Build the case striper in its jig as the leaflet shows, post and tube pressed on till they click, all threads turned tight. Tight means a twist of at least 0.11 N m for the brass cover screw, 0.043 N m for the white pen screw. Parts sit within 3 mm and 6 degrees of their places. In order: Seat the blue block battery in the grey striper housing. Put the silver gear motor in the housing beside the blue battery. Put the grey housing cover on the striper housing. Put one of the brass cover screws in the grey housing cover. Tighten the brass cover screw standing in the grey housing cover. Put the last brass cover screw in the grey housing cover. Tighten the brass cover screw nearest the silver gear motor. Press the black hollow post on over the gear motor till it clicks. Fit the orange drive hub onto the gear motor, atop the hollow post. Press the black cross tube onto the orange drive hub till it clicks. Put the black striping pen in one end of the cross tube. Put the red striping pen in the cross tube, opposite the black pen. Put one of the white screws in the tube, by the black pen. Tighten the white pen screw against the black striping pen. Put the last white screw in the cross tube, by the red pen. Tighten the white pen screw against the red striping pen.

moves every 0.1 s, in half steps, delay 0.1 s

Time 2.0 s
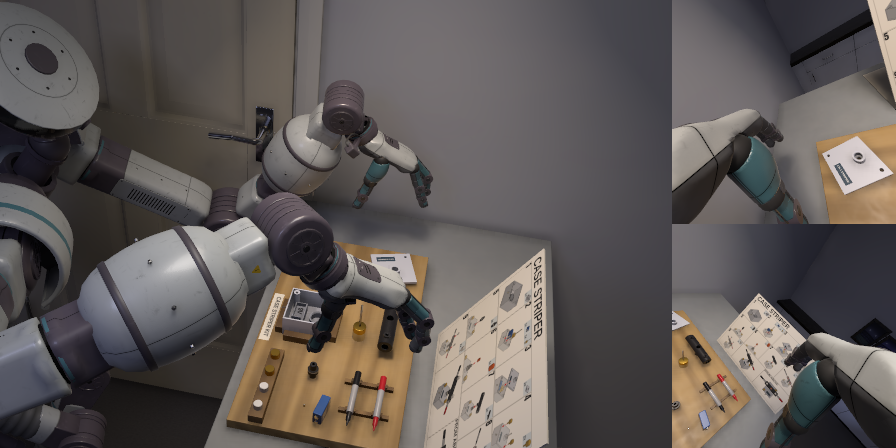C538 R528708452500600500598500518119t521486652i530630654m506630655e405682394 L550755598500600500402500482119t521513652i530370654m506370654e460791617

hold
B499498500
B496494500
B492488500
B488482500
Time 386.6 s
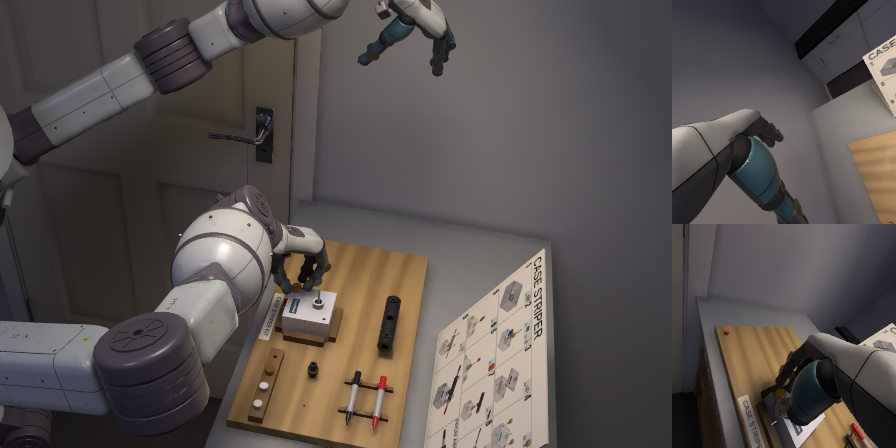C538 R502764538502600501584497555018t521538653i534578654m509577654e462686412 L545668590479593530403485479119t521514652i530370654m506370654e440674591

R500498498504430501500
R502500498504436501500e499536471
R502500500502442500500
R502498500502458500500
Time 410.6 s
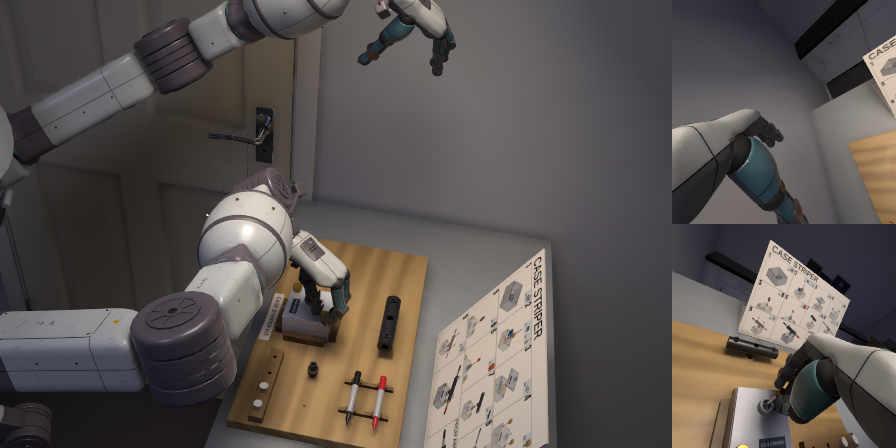C538 R516764519506600495582492443010t520542653i534572654m509571655e468692427 L545668590479593530403485479119t521514652i530370654m506370654e440674591

R501496496504418509500t500499500m500501500e472512397
R501498496505408505500t500497500i500502500m500503500
R499498496504406503500m500503500e466528396
R498498498504406501500t500499500
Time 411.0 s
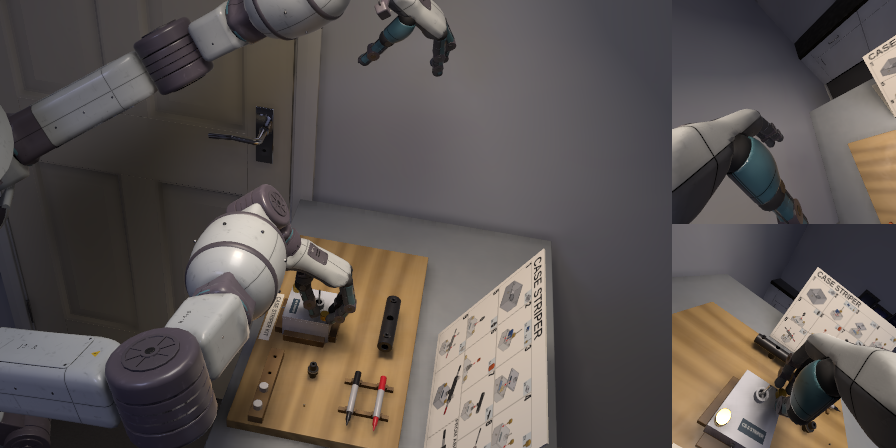C538 R516764519502600499600498492013t520540653i534574655m509573655e463694410 L545668590479593530403485479119t521514652i530370654m506370654e440674591

R500498498504408501500t500501500e470534421
R502502498504424501500
R504498499504444501500i500501500m500501500
R502500500504470501500m500502500
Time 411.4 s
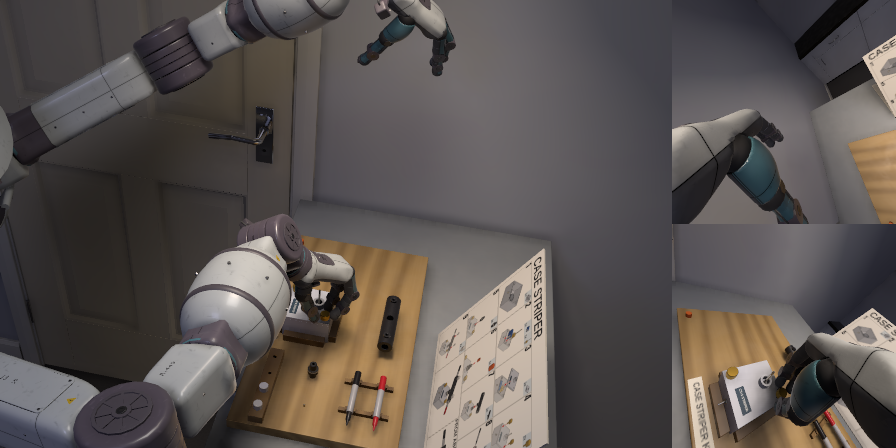C538 R516764519502600501586498551015t520539653i534575655m509575655e458700395 L545668590479593530403485479119t521514652i530370654m506370654e440674591

Rt501500500i500501500
R500500500502498500500i500501500
hold
hold
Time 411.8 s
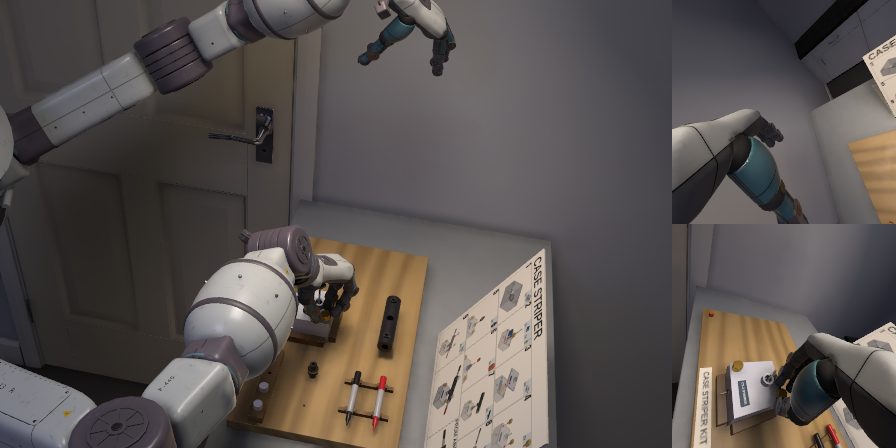C538 R516764519501600503578497562017t521539653i534576655m509577655e457702392 L545668590479593530403485479119t521514652i530370654m506370654e440674591

Rt500501500i500498500m500498500e498492500
R500502500500500498500t500504500i500495500m500495500
Ri500495500m500495500
R498504500t500504500i500494500m500495500
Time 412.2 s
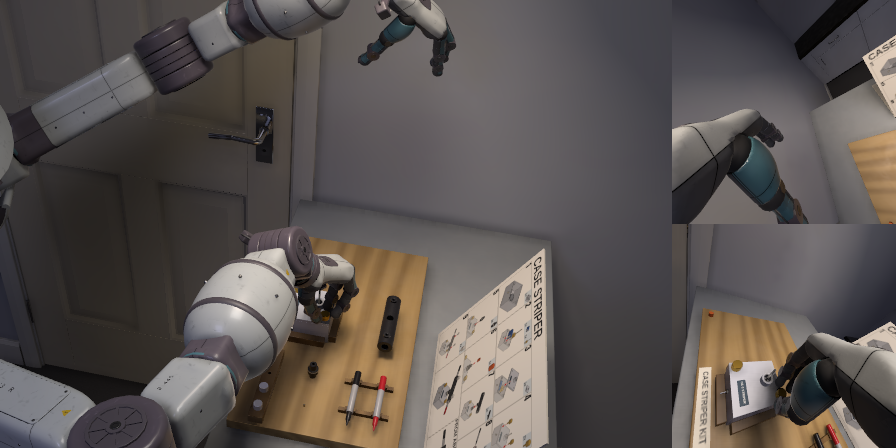C538 R516764519502600503578497562014t521541653i534574655m509575655e457701392 L545668590479593530403485479119t521514652i530370654m506370654e440674591

Rt500499500i500499500m500494500
R500504500500504500500t501502499i499498499m500498499
R500504500500520500500t501506498i499497498m500498498
R498504500500540500500t501510497i499495498m500497497
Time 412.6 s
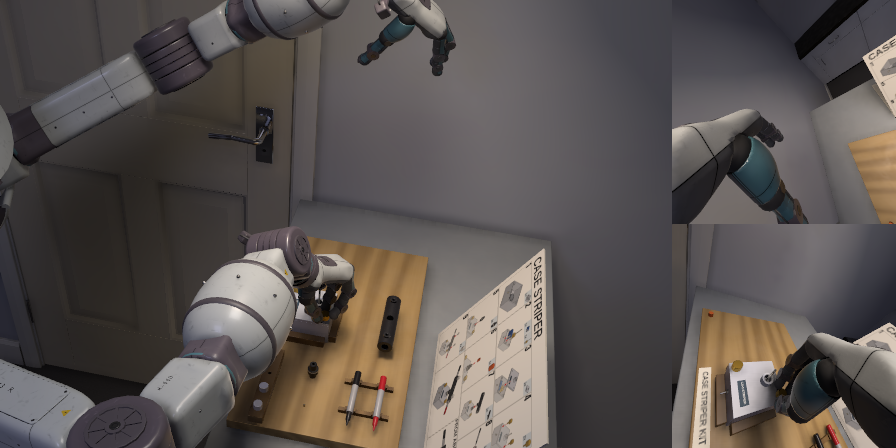C538 R516764519503600503579496562009t521542653i534572655m509571655e457701392 L545668590479593530403485479119t521514652i530370654m506370654e440674591

R500504502498564500500t501509498
R500502502498584500500
R499502504498594500500
R502504502498598500500t502507498e537480596
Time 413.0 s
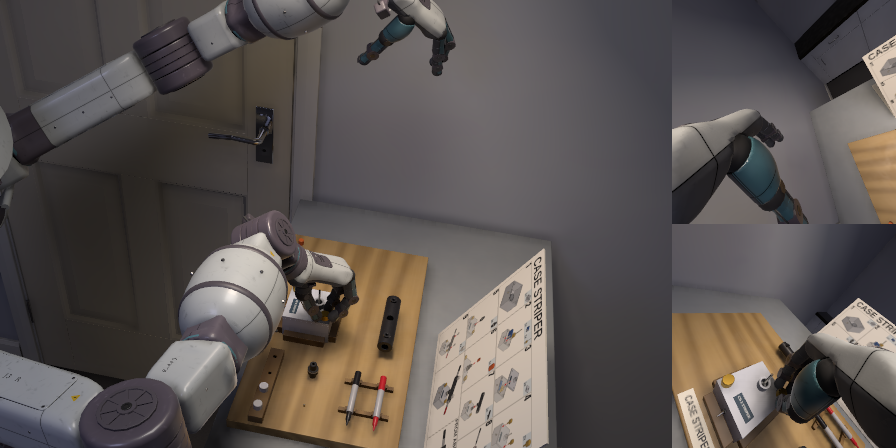C538 R516764519503600502597497525007t521544653i534572655m509572654e460699399 L545668590479593530403485479119t521514652i530370654m506370654e440674591

R502504502498598500500
R502502502498594500500e531482607
R502504502498578500500
R500502502496558499500e513480572
